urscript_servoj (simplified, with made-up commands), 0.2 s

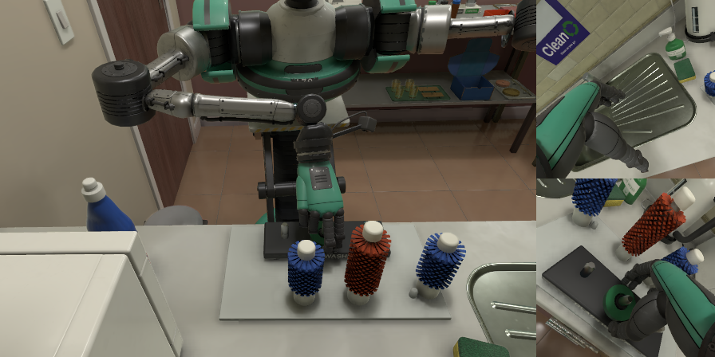R joints 100 32 -95 116 -126 81 -96, 475 -6 47, -2 -1 -100, 100 8 -2, 62, tips 15 8 124, 24 86 126, 6 86 126, -10 41 63, -22 40 58. L joints 110 67 -61 94 81 -96 25, 518 354 322, 0 0 -100, -100 0 0, 96, tips 15 12 123, 21 -106 124, 4 -106 125, -13 -107 122, -28 -104 102. Torso joints 227. Camera 909 -119 546, -76 2 -64, 6 100 -4
right: servoj([1.7452, 0.5540, -1.6596, 2.0309, -2.2064, 1.4153, -1.6689])
right: rq_move(89)
right: set_thumb([0.015, 0.008, 0.124])
right: set_index([0.024, 0.086, 0.126])
right: set_middle([0.006, 0.086, 0.126])
right: set_ring([-0.010, 0.041, 0.063])
right: set_little([-0.022, 0.040, 0.058])
left: servoj([1.9188, 1.1616, -1.0625, 1.6459, 1.4063, -1.6799, 0.4318])
left: rq_move(0)
left: set_thumb([0.015, 0.012, 0.123])
left: set_index([0.021, -0.106, 0.124])
left: set_middle([0.004, -0.106, 0.125])
left: set_ring([-0.013, -0.107, 0.122])
left: set_little([-0.028, -0.104, 0.102])
set_torso([0.227])

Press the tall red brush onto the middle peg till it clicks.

right: servoj([1.7673, 0.5556, -1.6369, 2.0322, -2.1728, 1.4325, -1.6832])
right: rq_move(87)
right: set_thumb([0.015, 0.009, 0.124])
right: set_ring([-0.010, 0.041, 0.065])
right: set_little([-0.021, 0.039, 0.059])
